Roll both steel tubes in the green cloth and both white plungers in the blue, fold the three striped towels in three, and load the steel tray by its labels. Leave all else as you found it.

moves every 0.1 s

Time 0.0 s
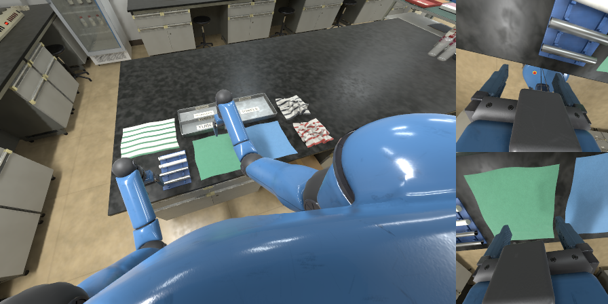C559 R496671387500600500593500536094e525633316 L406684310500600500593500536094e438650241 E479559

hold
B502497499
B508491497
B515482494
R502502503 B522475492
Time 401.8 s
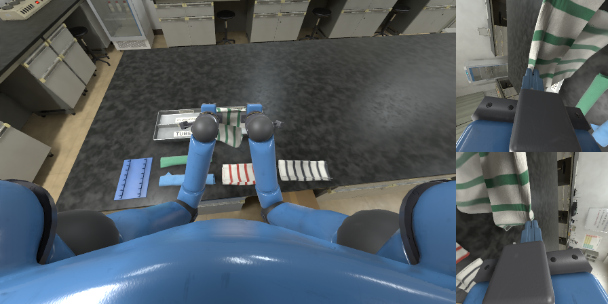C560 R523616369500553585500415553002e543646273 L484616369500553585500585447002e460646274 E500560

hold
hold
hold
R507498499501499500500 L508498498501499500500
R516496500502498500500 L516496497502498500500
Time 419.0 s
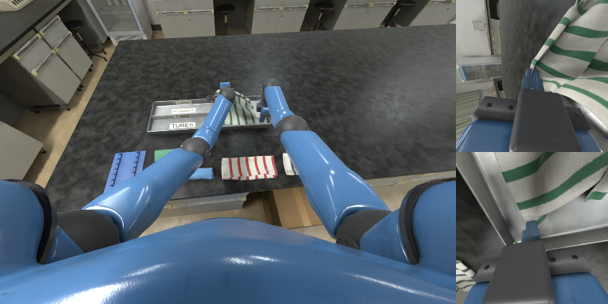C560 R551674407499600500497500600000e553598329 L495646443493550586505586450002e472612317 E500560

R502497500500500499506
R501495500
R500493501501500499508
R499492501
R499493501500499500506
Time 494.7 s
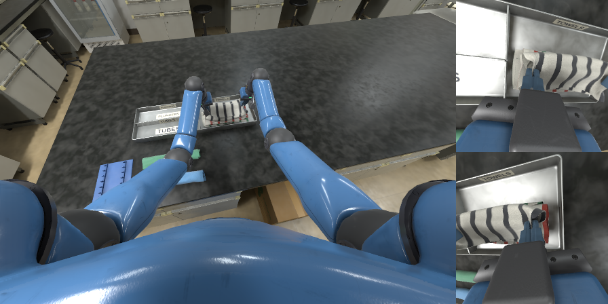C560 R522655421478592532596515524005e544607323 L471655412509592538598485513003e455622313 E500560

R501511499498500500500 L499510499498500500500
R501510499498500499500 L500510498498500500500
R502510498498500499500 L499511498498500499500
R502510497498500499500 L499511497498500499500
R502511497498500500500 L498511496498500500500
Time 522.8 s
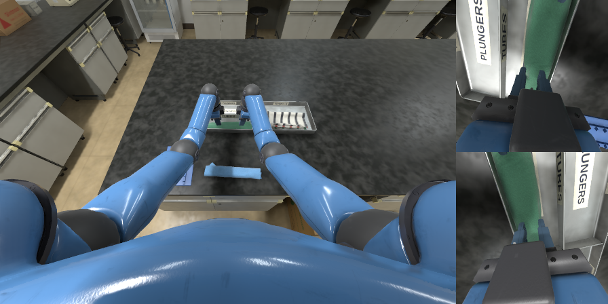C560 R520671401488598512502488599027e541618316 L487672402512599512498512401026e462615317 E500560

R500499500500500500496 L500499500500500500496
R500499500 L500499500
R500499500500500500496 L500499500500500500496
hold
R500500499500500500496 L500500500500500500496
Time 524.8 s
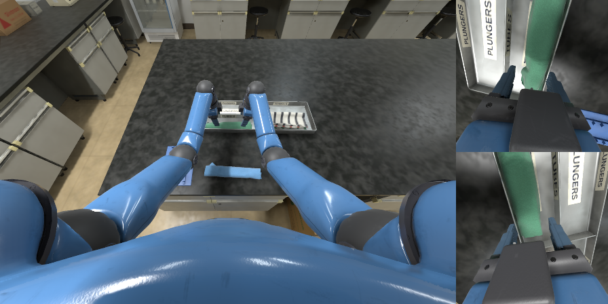C560 R522664400485598516502484599067e543621313 L485664401516598516498516401067e460619314 E500560

R505489496502499502505 L496489496502500498505
R504491496502500502500 L497491496502500499500
R503493497502500501500 L498493497502500499500
R502496498 L499496498
hold
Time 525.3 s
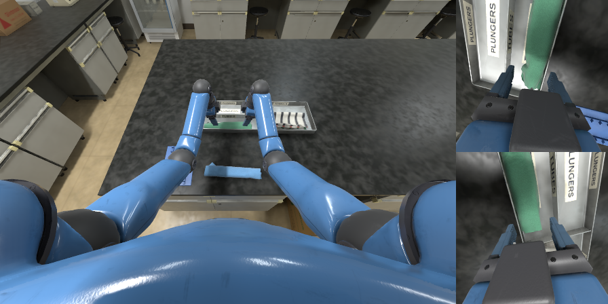C560 R524660398483597519502481598072e545624311 L484660399518597519498519402072e459623312 E500560

hold
hold
R500499491 L501500491
R500500481 L502500482501501500500
R500501474501500500500 L503501475
R499500471 L503501471
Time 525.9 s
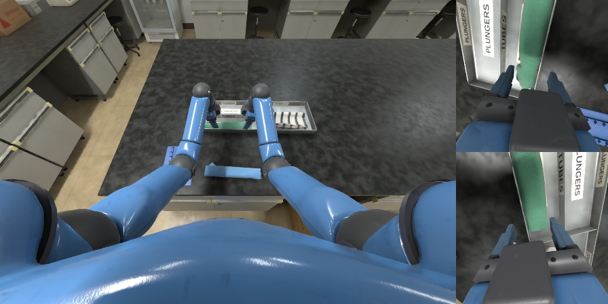C560 R524661391483597520502480598072e545629305 L485661393518596519498520402072e459628306 E500560

R499501467501501500500 L503502467
R500502465 L503502465500501500503
R500503463 L504503463
R500503462500500500503 L504503463
R500504462 L504503463500500500500
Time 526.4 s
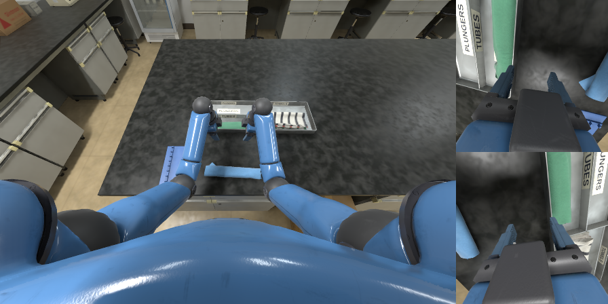C560 R524662372483596521503479598072e546640289 L486662373518596520497521402072e458639291 E500560

R499504462499501500500 L504503462
R499504461 L503504462500501500500
R499504461 L504505461499501500500
R499506458498500500500 L504506459498501500500
R499507457498501500500 L504507458498501500500
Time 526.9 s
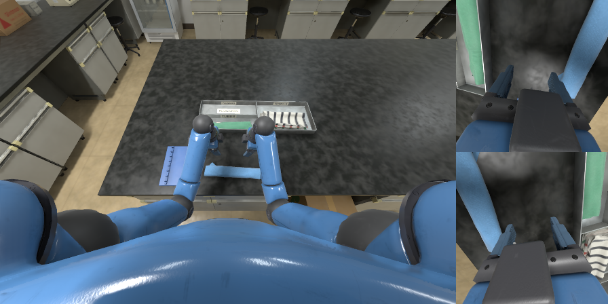C560 R523664350484597520504480598075e548648271 L488664352518596519496520402075e455646274 E500560

R500508458498501500500 L504508459497501500500
R500508461497501500500 L504508462497501500500
R499508468497500500500 L503507468497501500500
R499507475497500501500 L502507475497500500500
R500508481496500501500 L501508481497500500500
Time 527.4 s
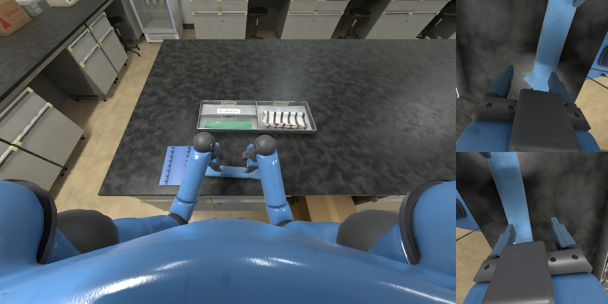C560 R523668331483597517506484599075e552651255 L490668333518597515495516401075e452650260 E500560

R500508485496500500500 L501509484496500500500
R500507488497500500500 L501507489496500500500
R500506491497500500500 L501505492497500500500
L501503496
L500501499
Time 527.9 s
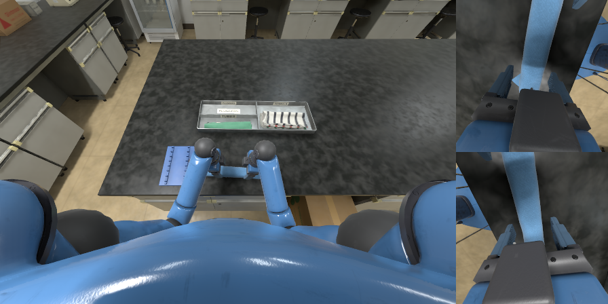C560 R523672325483598511506489599075e553651251 L491672327518598510495511401075e451650257 E500560

hold
R500500500
L500500500
R500503500499500500500 L500503500499500501500
R500506500498500499500 L500506500498501501500
R500509500497501498500 L500509500497501502500
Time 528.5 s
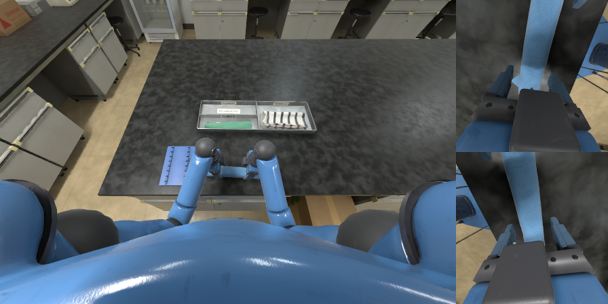C560 R523673326484598510506491599075e552651251 L490673327517598508494509401075e451650257 E500560

R500510499497501498500 L500510500497500502500
R501510499497500499500 L501510500497500502500
R501509499497500499500 L501509500497500501500
R500508500497500499500 L501508499498500501500
R500508500498500499497 L500508500498500501497
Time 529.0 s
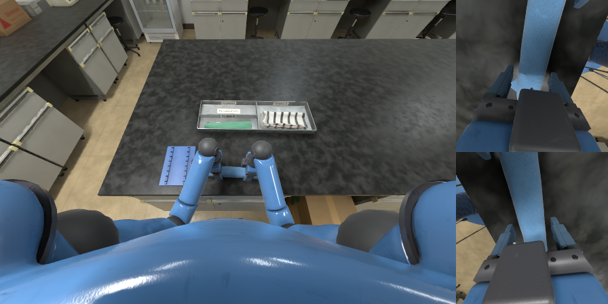C560 R523679325487599504506497600075e552651252 L491679327514599503494504400075e451650258 E500560

R500508500498500499500 L500508500498500501500
R501507499498500499496 L501507500498500501500
R501505500 L501505500499500501495
R500504500499500500500 L500504500499500501500
hold
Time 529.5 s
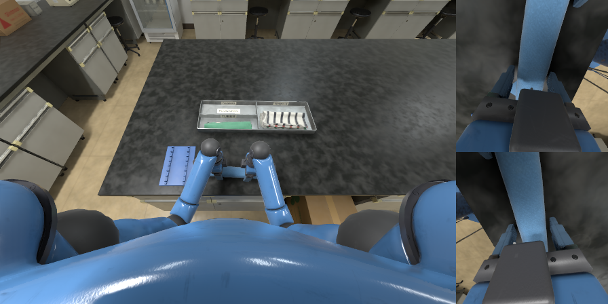C560 R523682325488599501506500600071e552651252 L491682327512599499494500400070e452650259 E500560

R500501500
hold
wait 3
R500499500500500500493 L500500500500500500493
hold
hold
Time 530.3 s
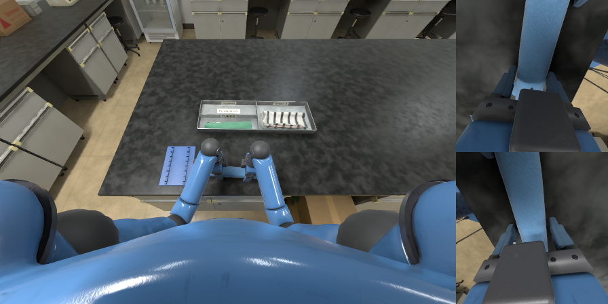C560 R523682325488599501506500600071e552651253 L491682327512599499494500400063e452650259 E500560

hold
hold
hold
R500500500500500500493 L500499500500500500493
hold
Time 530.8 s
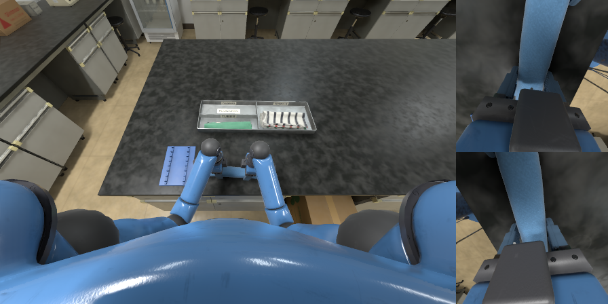C560 R523682325488599501506500600057e552651253 L491682327512599499494500400056e452650259 E500560

L500500500500500500497
hold
R500500499500500500493 L500500500500500500497
hold
hold
hold
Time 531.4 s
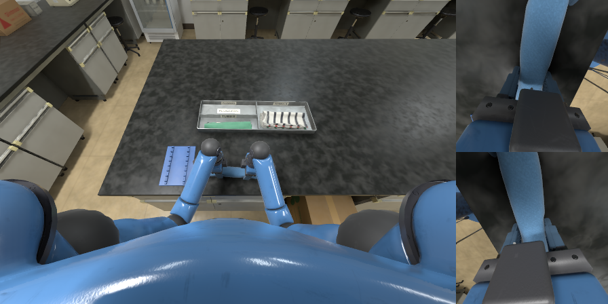C560 R523682325488599501506500600050e552651252 L491682327512599499494500400050e452650259 E500560

R500500500500500500496 L500500500500500500496
hold
hold
hold
R500500500500500500495 L500500500500500500495
hold
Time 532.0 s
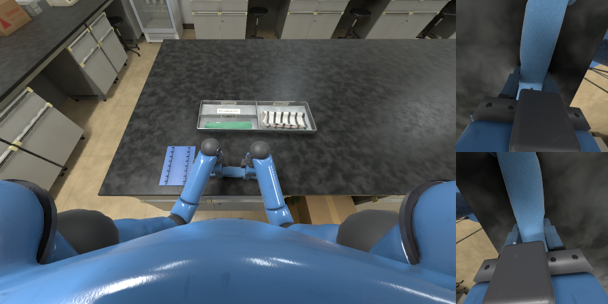C560 R523682325488599501506500600047e552651253 L491682327512599499494500400047e452650260 E500560

hold
hold
R500500500500500500504 L500500500500500500504
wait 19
R500500500500500500517
hold
hold
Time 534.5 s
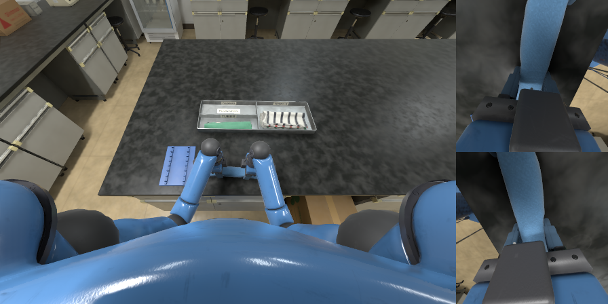C560 R523682325488599501507500600047e552651253 L491682327512599499493500400047e452650260 E500560

hold
hold
hold
hold
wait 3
R500500500500500500503 L500500500502500500500
